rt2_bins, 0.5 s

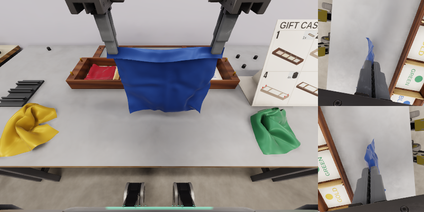R 378 -123 280, 0 0 -100, -100 0 0, 2. L 378 99 280, 0 0 -100, 100 -1 0, 2. Base. Head 0 52. Camera 115 0 412, 61 0 -79, 0 -100 0

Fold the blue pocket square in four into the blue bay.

0 118 128 122 128 128 128 254 118 128 123 128 128 128 251 128 128 128 128 128
